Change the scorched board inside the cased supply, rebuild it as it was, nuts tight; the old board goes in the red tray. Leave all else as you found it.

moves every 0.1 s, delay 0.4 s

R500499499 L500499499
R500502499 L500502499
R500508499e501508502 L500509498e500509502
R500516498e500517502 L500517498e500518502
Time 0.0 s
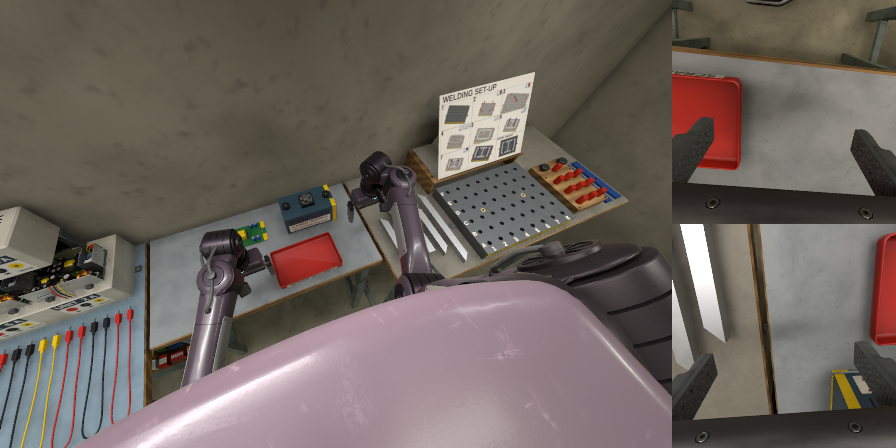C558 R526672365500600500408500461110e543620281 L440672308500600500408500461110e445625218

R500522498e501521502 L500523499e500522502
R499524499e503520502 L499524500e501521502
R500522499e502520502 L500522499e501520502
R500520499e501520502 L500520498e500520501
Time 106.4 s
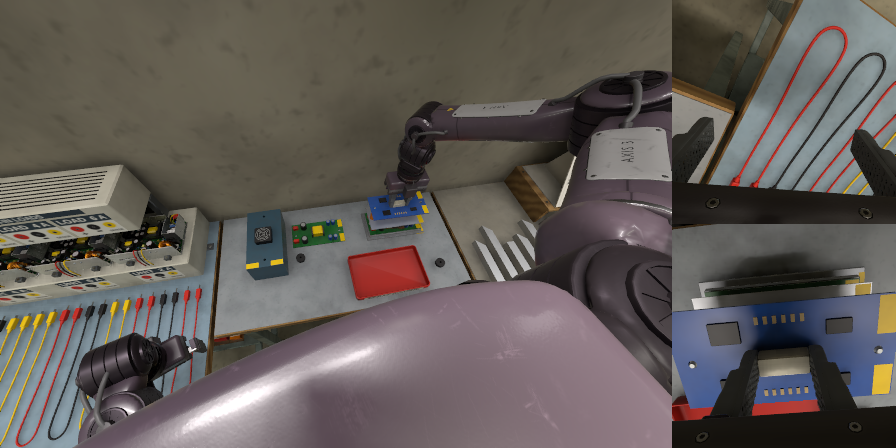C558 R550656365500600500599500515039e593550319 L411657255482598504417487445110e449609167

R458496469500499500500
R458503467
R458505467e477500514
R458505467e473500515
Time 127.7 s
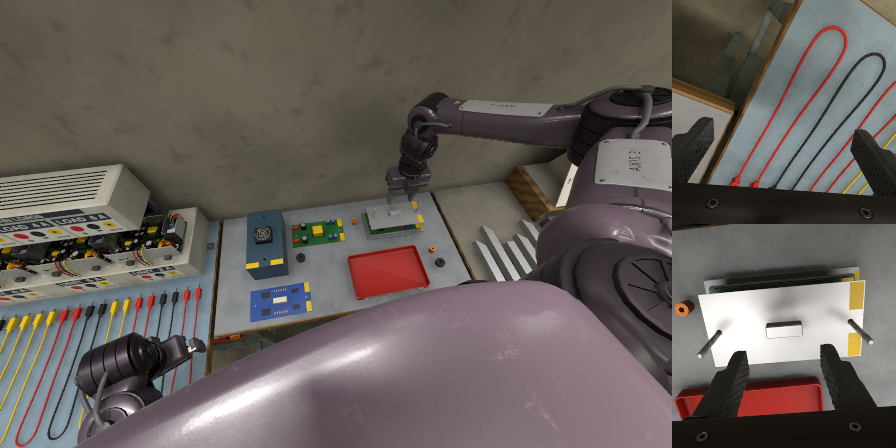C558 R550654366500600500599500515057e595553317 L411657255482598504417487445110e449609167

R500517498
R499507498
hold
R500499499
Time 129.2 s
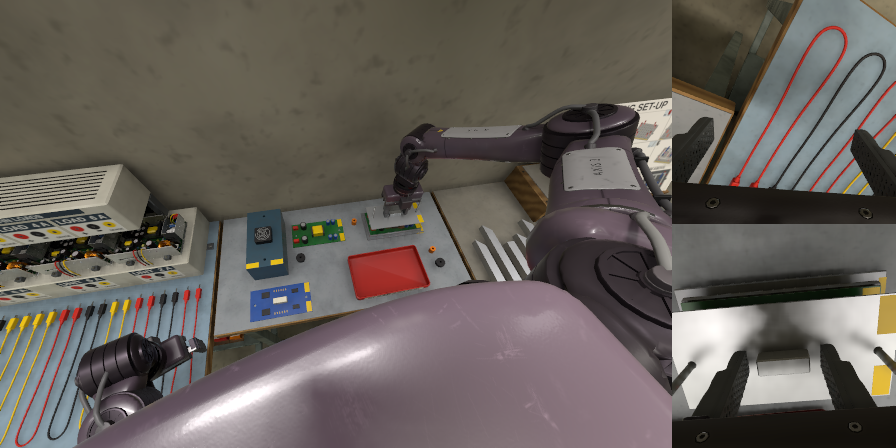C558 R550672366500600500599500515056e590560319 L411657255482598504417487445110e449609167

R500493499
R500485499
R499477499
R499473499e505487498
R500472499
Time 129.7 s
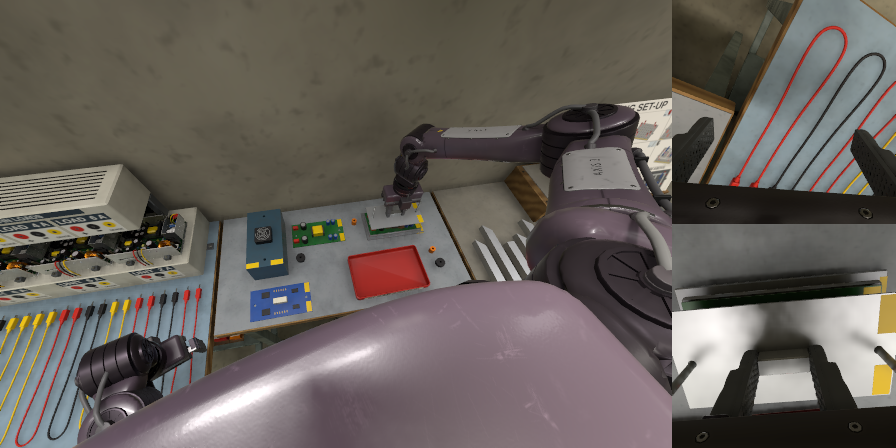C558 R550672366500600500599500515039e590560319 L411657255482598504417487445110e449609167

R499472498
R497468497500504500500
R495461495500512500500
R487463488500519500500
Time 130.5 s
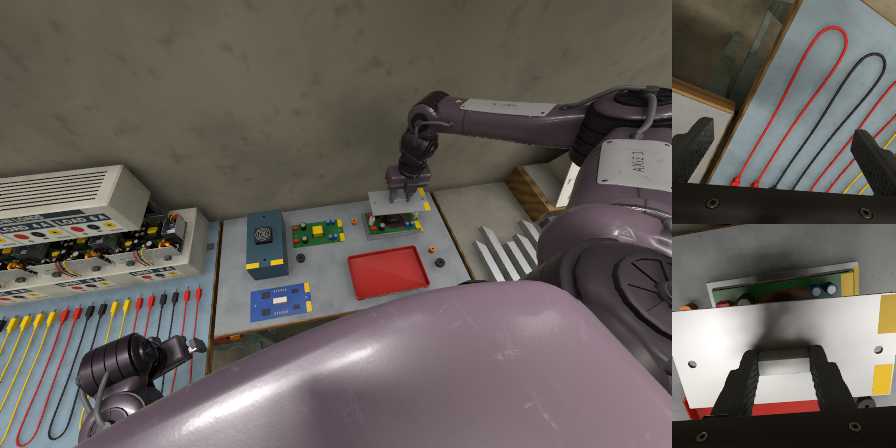C558 R549650365500600500600500507039e597552316 L411657255482598503417487445110e449609167

R463514467500522501500e482507512
R464513467500522501500e481508512
R464514467500522500500e478511513
R464514467500522500500e472512514
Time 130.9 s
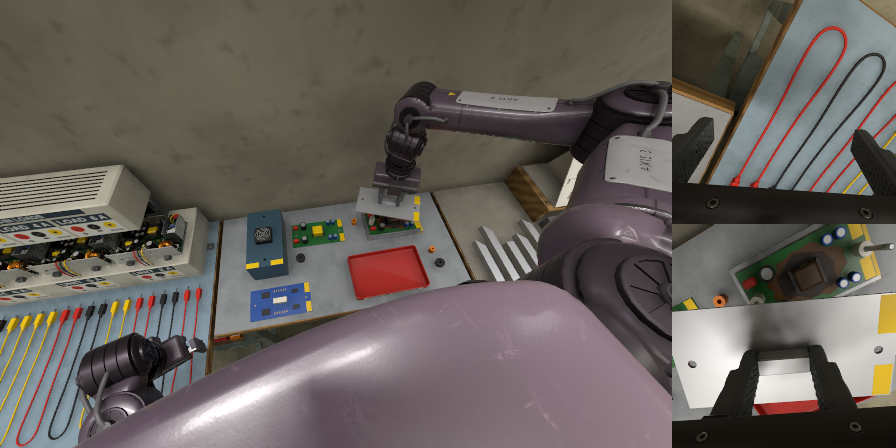C558 R536644354501600500597499475039e595552317 L411657255482598504417487445110e449609168

R464514468500522500500
R465515469500522500500
R466518469500522501500
R469524472500522501500
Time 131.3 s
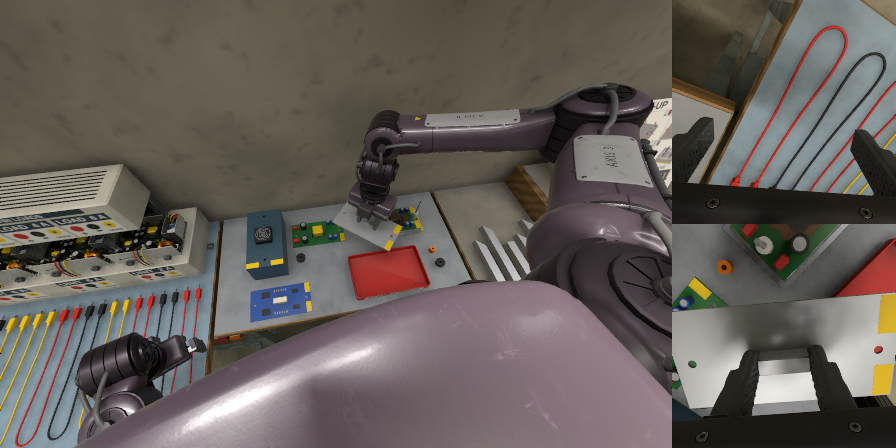C558 R521650340500600501583500444039e587556322 L411657255482598504417487445110e449609167

R473531475500522500500
R479537480500522500500
R486540486500521501500
R492538492500518501500e486521495
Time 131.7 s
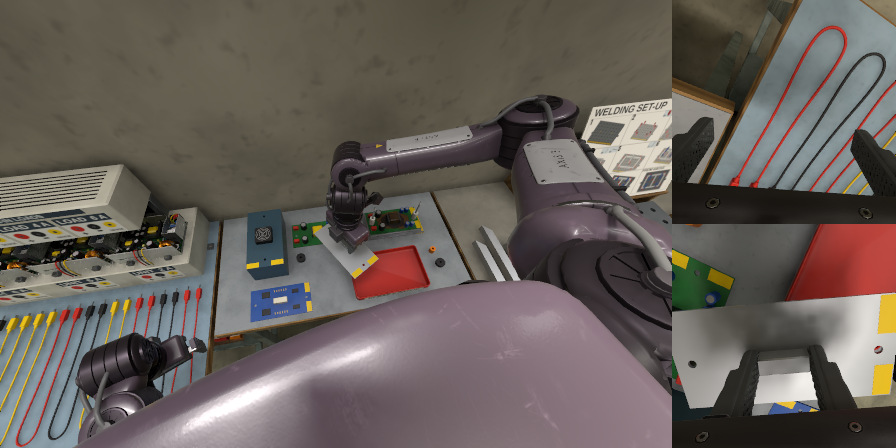C558 R505658327500600500560500420039e574563327 L411657255482598504417487445110e450609167

R497531496500514500500
R500522498500509500500
R501515499
R501509500
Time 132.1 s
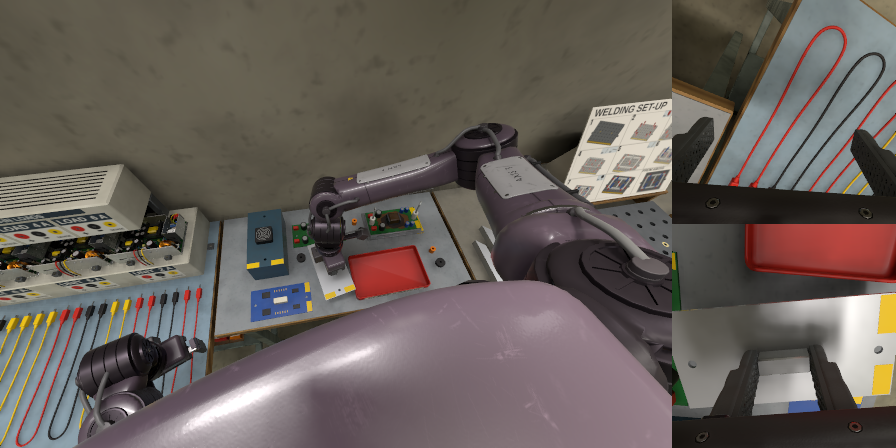C558 R496674318500600500531500405039e563575327 L411657255482598504417487445110e450609167

hold
hold
hold
hold
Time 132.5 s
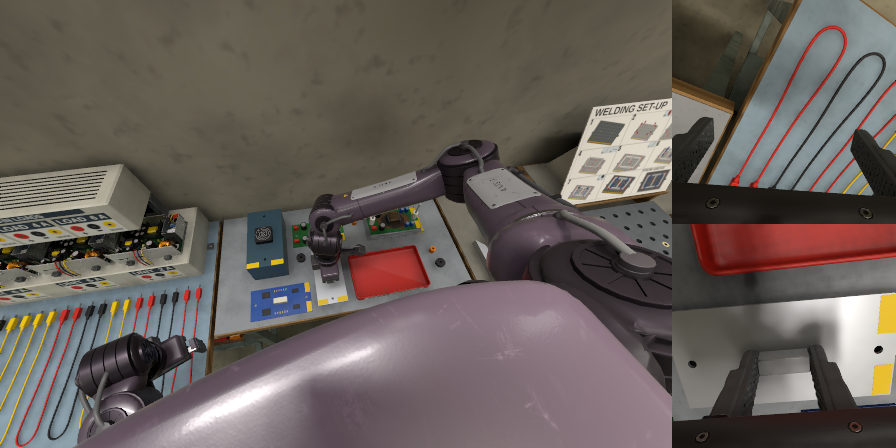C558 R495685317500600500517500401039e560580325 L411657255482598504417487445110e450609167

R501500499500500500514
hold
hold
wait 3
R500495499
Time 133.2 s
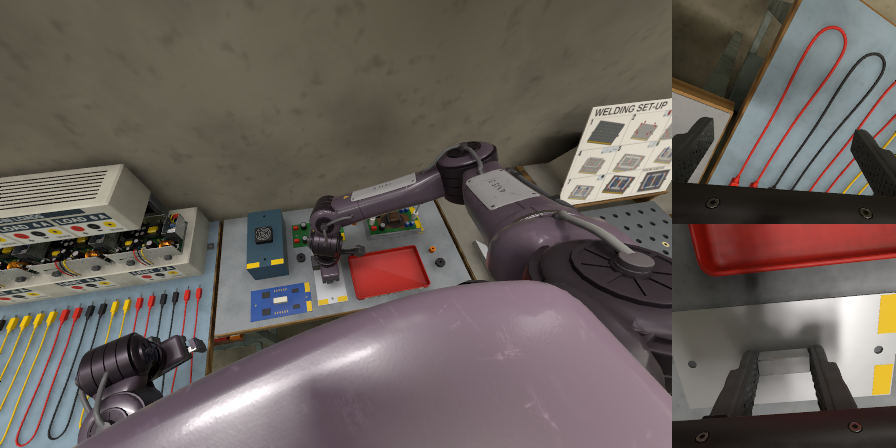C558 R495686318500600500517500401041e560581325 L411657255482598504417487445110e450609168

R500487499
R502475502500494500500
R506463507500482500500
R512460514500473500500
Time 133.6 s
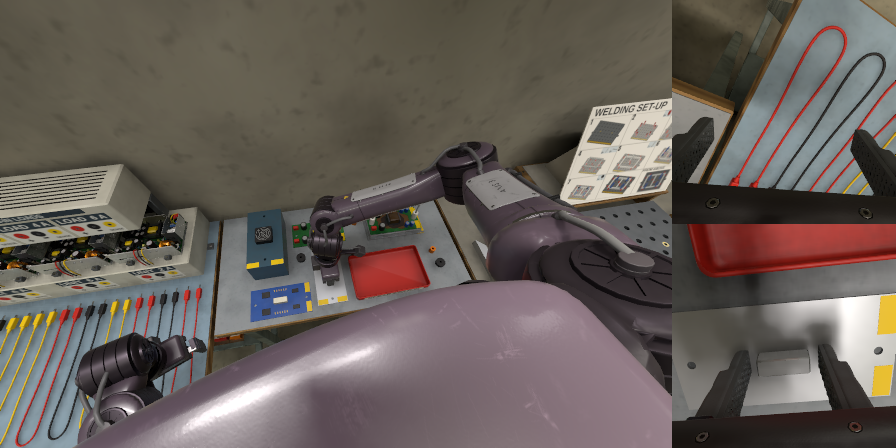C558 R495686317500600500517500401053e559581325 L411657255482598504417487445110e450609168

R520466523500471500500
R526473530500471500500e524471502
R529476534500470500500
R529477535500470500500
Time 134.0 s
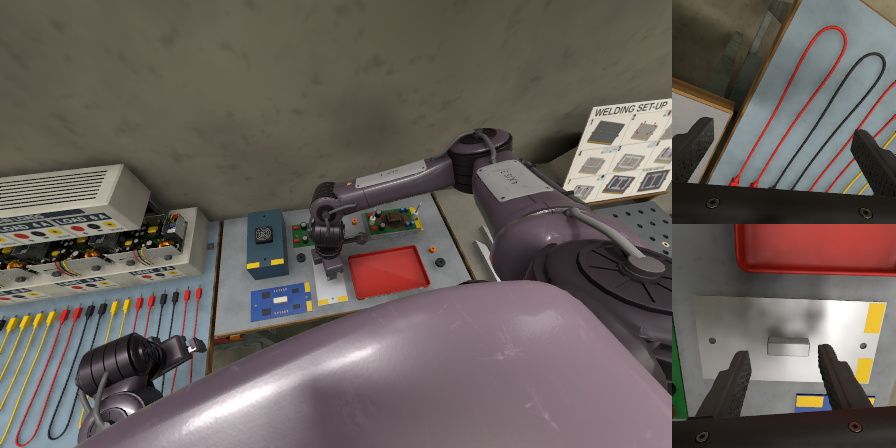C558 R496673320500600500535500406053e562575327 L411657255482598504417487445110e450609168

R529479534500470500500
R528479534500470500500
R528478534500470499500
R529478534500470499500
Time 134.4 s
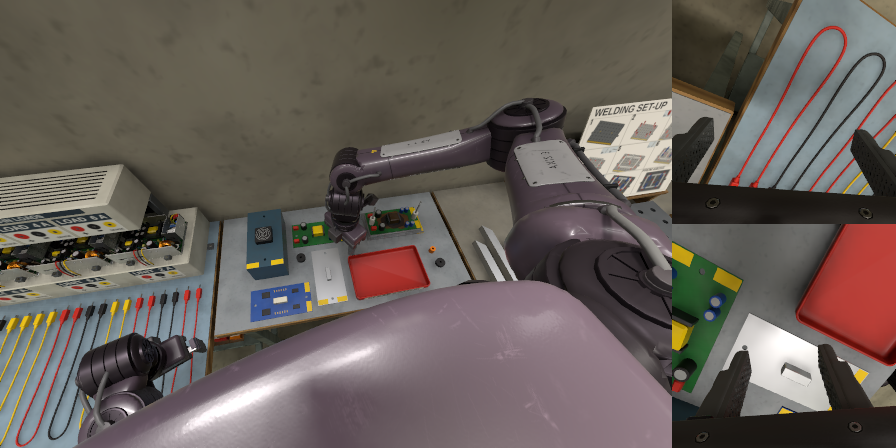C558 R508662333500600500572500431053e573563327 L411657255482598504417487445110e450609167

R529479534500470500500
R526487531501472500500
R520501525501476500500
R513511516500481500500
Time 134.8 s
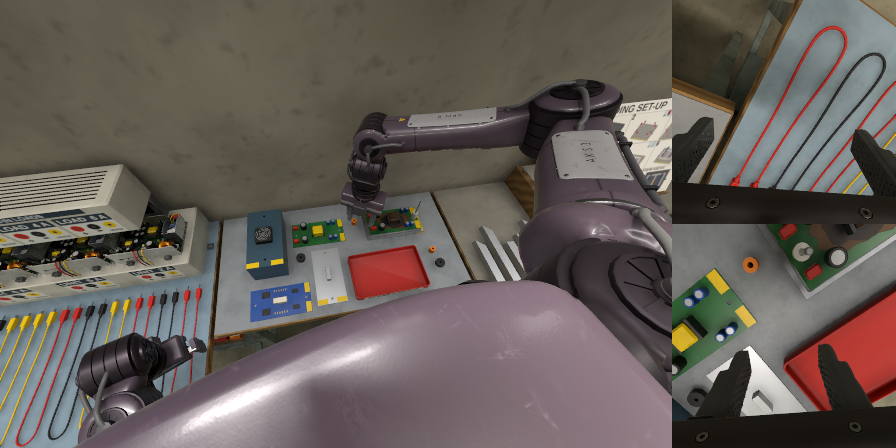C558 R520652349500600500595500469053e582555325 L411657255482598504417487445110e449609167

R506514507500487500500e494502504
R501510501501493500500e496500502
hold
R500500498
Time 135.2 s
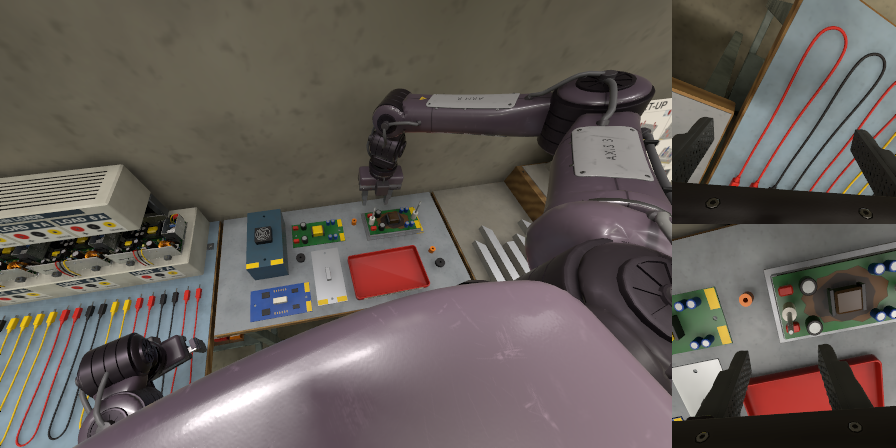C558 R530650361500600500600500508053e586552323 L411657255482598504417487445110e449609167

hold
hold
R500511499500500500482
R500524499
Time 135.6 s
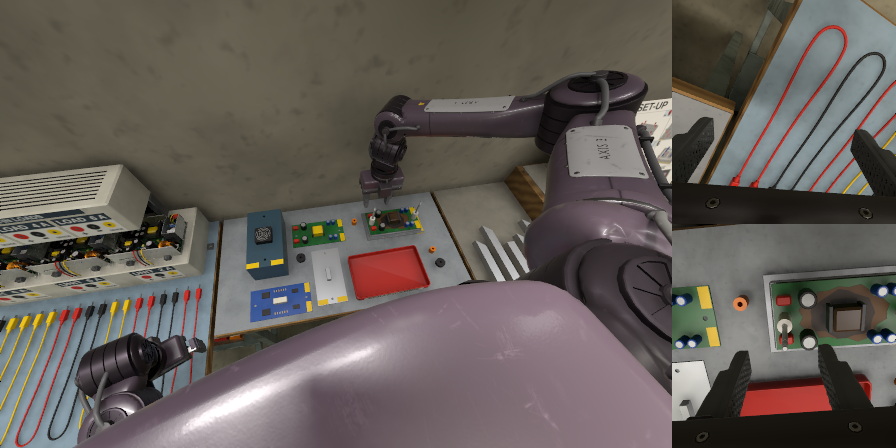C558 R531653363500600500599500517053e585552323 L411657255482598504417487445110e450609167

R500533499
R499535499
R500533499
R500527499
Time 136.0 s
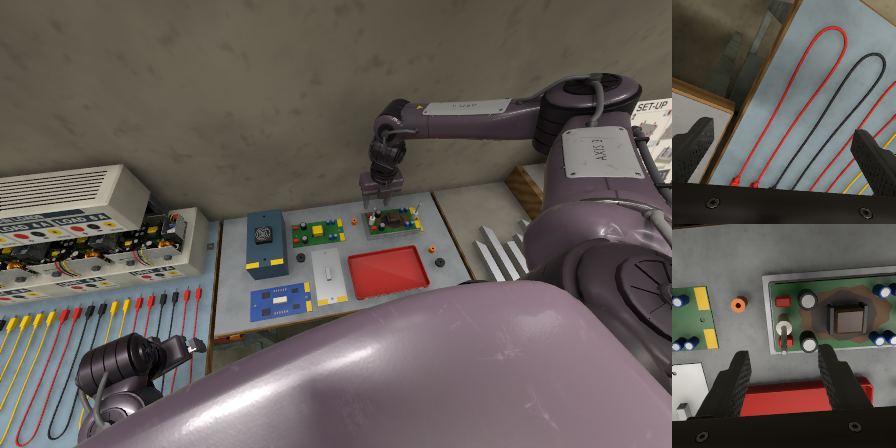C558 R531657363500600500599500517053e585553324 L411657255482598504417487445110e449609167

R500520498
R500514498
R500506499
hold
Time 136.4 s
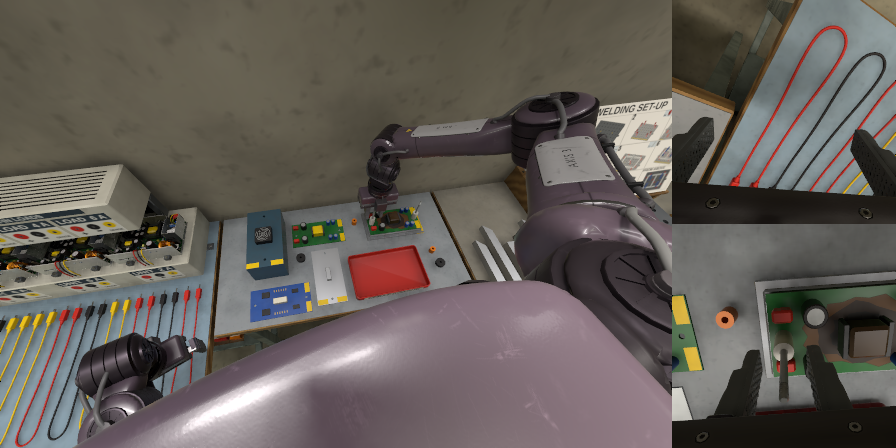C558 R531672363500600500599500517035e580560325 L411657255482598504417487445110e449609167

R500499499
hold
R500499499500500500476
hold
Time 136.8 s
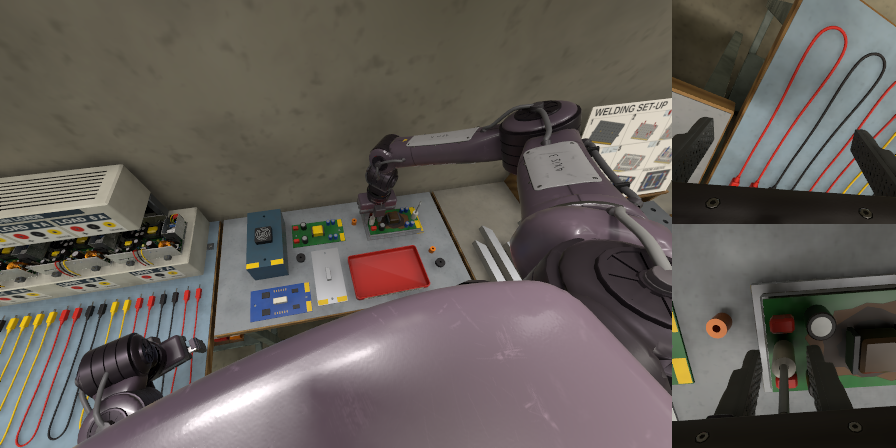C558 R531677363500600500599500517035e578563325 L411657255482598504417487445110e449609167

hold
hold
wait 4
R500497499
R500489499500500500490
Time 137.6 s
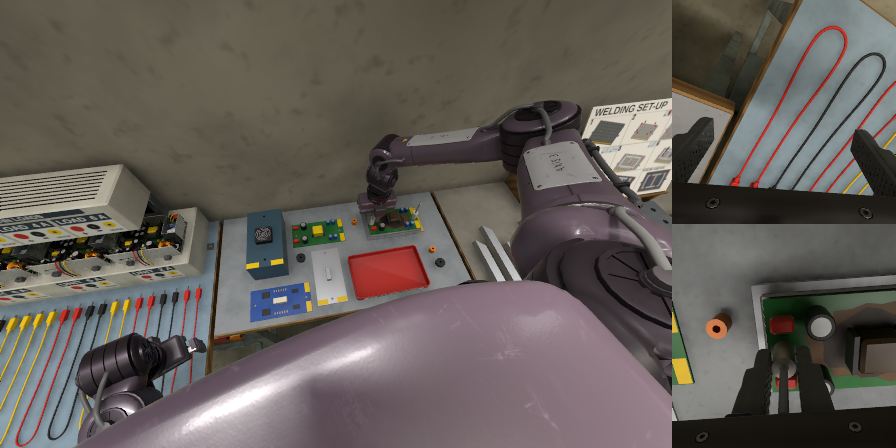C558 R531677363500600500599500517017e578563325 L411657255482598504417487445110e449609167

R500479499
R499473498
R499471498
R499470499e504485500
R500470499
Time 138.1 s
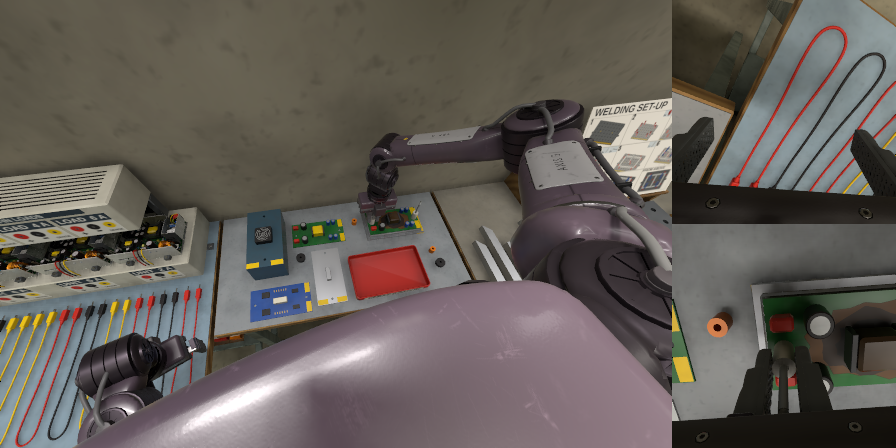C558 R531675363500600500599500517017e579562325 L411657255482598504417487445110e449609167

R500470499
R500470498
R499465496
R496461492
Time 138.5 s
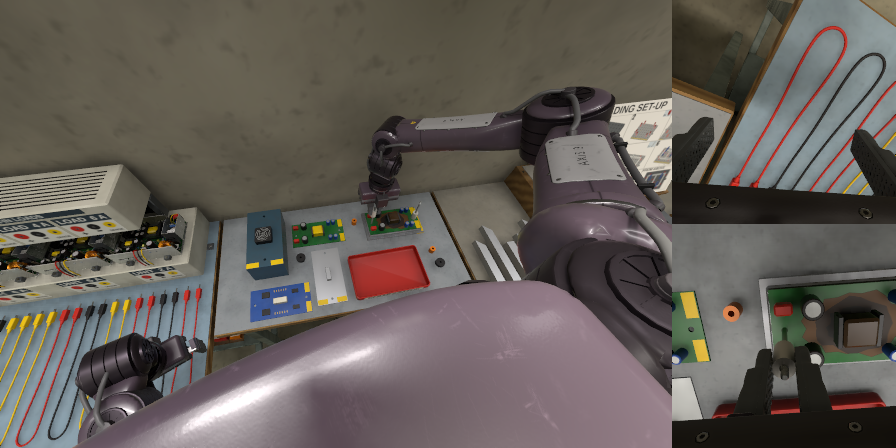C558 R531664363500600500599500517017e583557324 L411657255482598504417487445110e449609167

R491468480
R486480469
R484501464
R485520466
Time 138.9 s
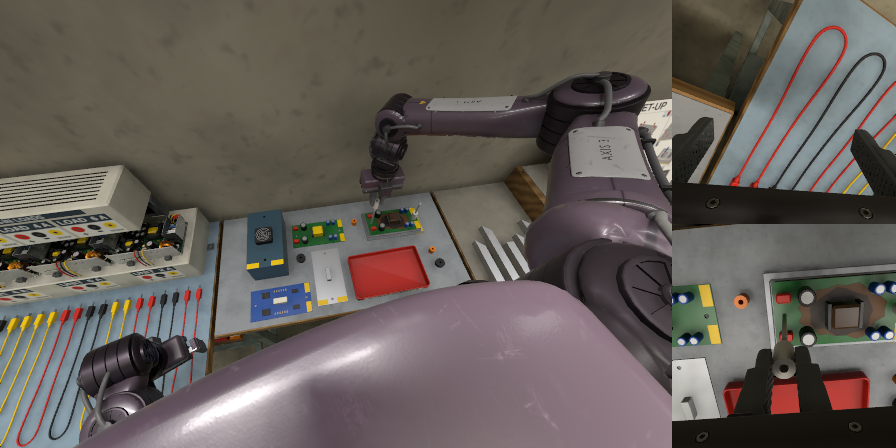C558 R531650362500600500599500517017e586551323 L411657255482598504417487445110e449609167

R488534472e489512506
R491541480e488514506
R494545487e486518506
R496546491
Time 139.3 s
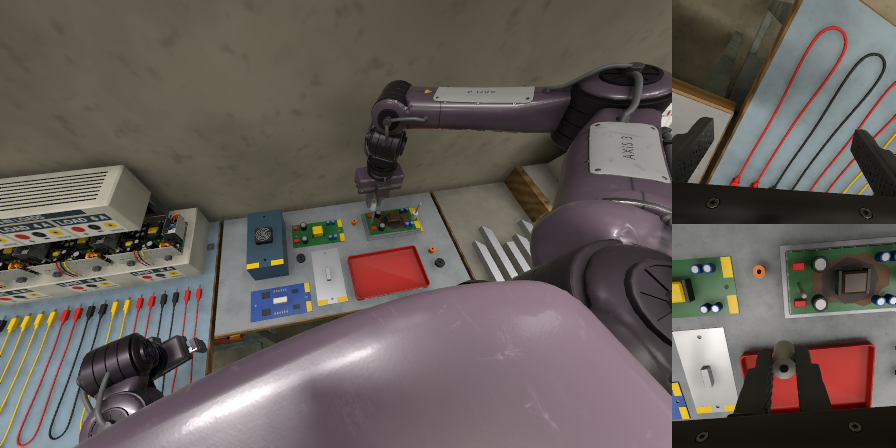C558 R526642351500600500599500517017e589549322 L411657255482598504417487445110e449609168

R498544493
R499541495
R500534498
R500526499
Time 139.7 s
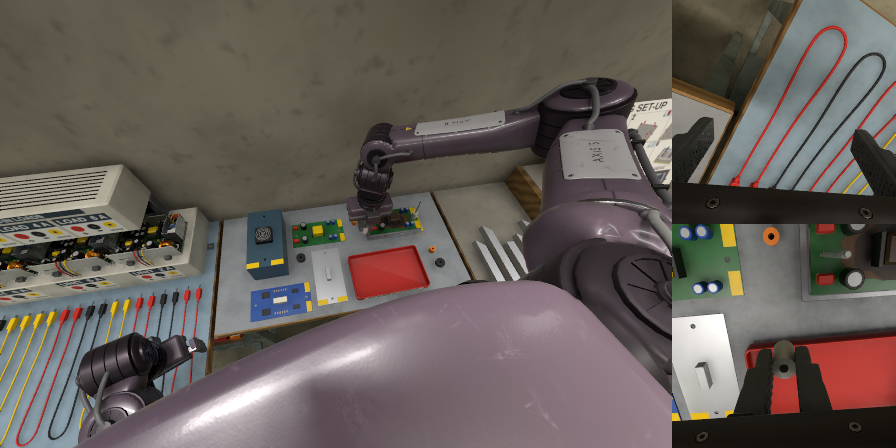C558 R522659342500600500599500517017e584555324 L411657255482598504417487445110e449609168

R500517499
R500511499
R500505499
hold
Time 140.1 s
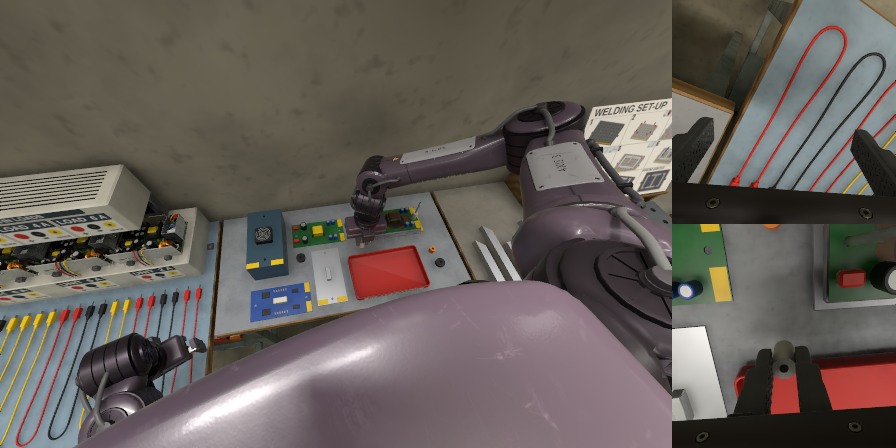C558 R521677340500600500599500517017e579564325 L411657255482598504417487445110e449609167

hold
hold
hold
R501500499
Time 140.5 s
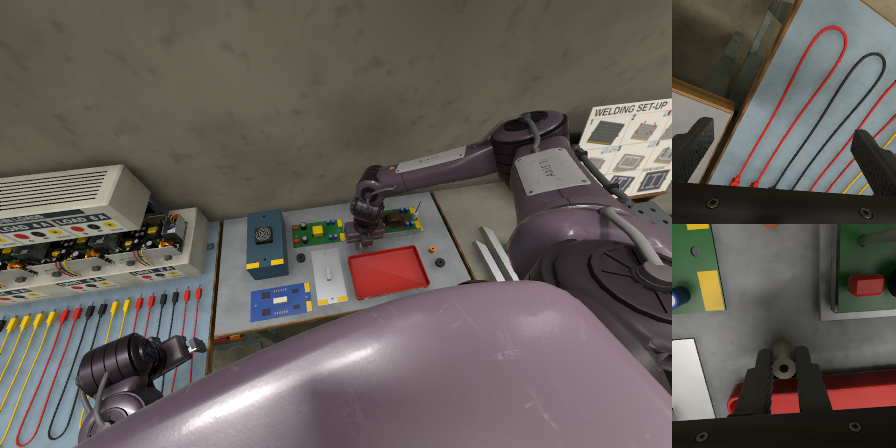C558 R521683340500600500599500517017e577567325 L411657255482598504417487445110e450609167

hold
hold
R500500499500500500518
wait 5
R500494499
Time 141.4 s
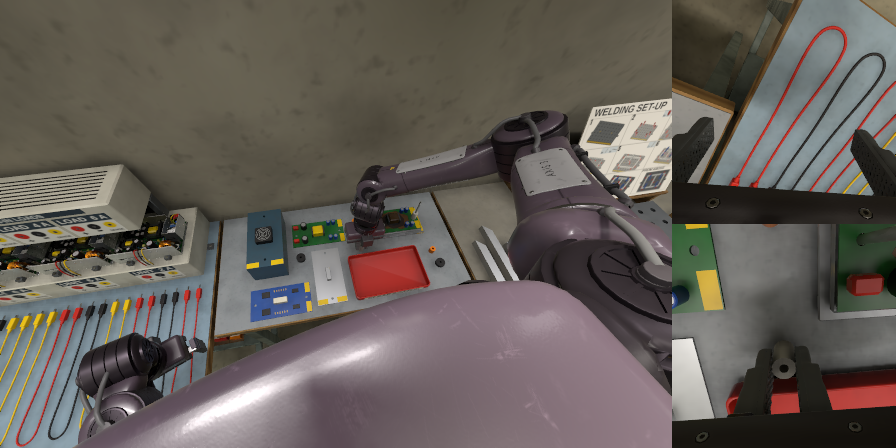C558 R521683340500600500599500517022e577567325 L411657255482598504417487445110e449609168

R500485499
R501473499
R502460500e512479499
R504452502e513475498
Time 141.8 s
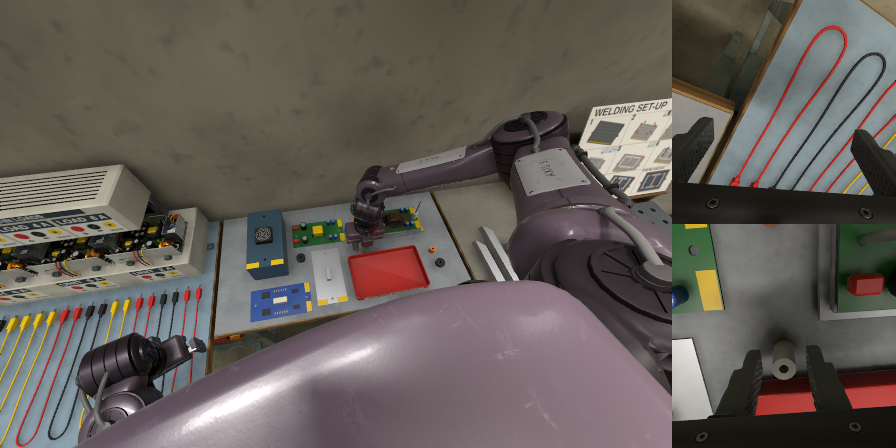C558 R521683340500600500599500517035e577567325 L411657255482598504417487445110e449609167

R508450504
R514453507
R520456511
R527462515
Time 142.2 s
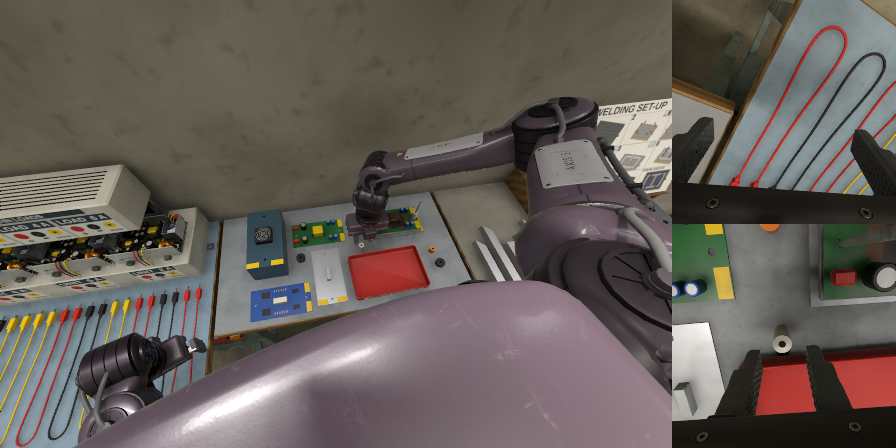C558 R522669340500600500599500517035e581561324 L411657255482598504417487445110e449609167

R533470519
R538478522
R541487523
R543493524
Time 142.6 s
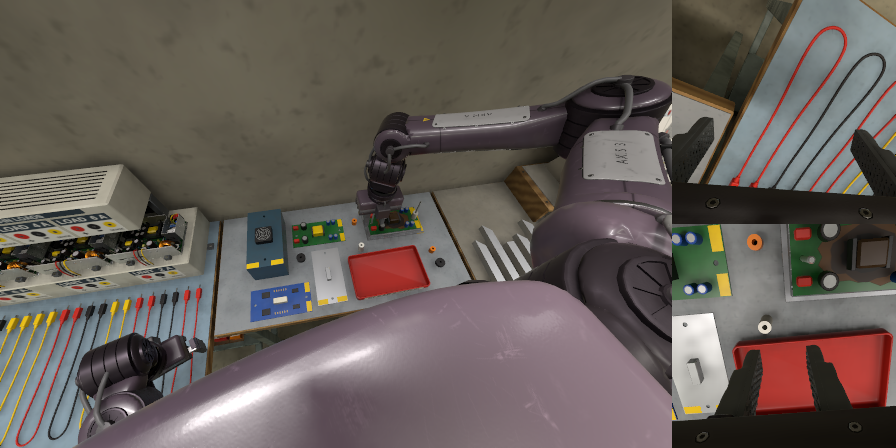C558 R529649345500600500599500517035e591552320 L411657255482598504417487445110e450609168

R543495525
R542500525e507498493
R541507523e504498496
R533516519
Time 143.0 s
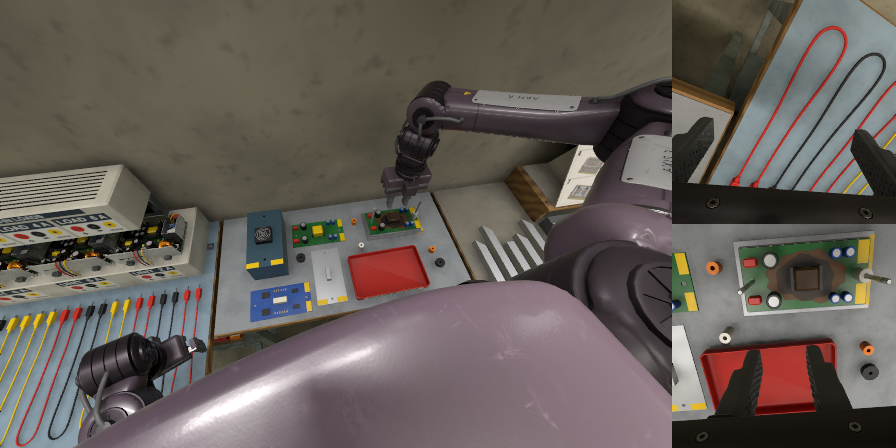C558 R546641355500600500599501517035e600549313 L411657255482598504417487445110e449609168

R521524512
R511525505
R504520501
R500512499
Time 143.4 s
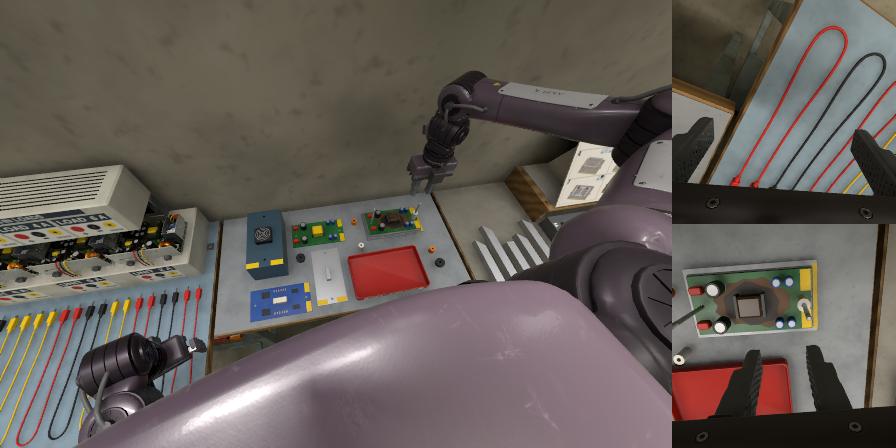C558 R564643366499600500599501517035e604548309 L411657255482598504417487445110e449609168

hold
hold
hold
hold
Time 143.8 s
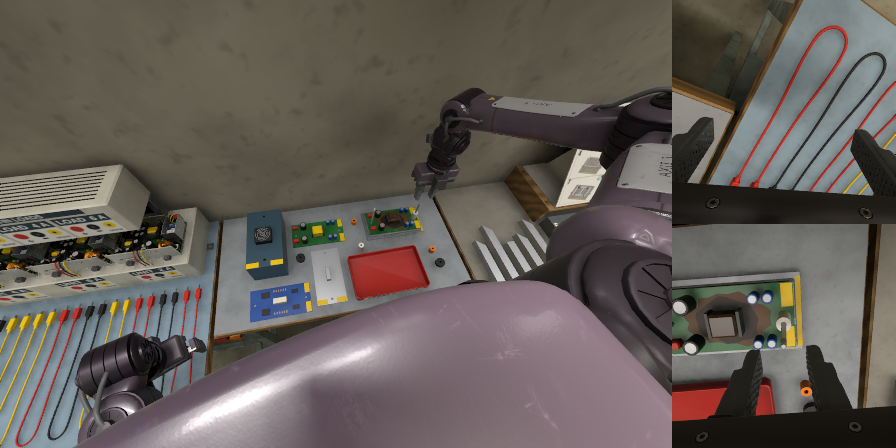C558 R569653368500600500599500517035e602551311 L410657255482598504417487445110e449609167

hold
hold
R499498499
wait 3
R499511499
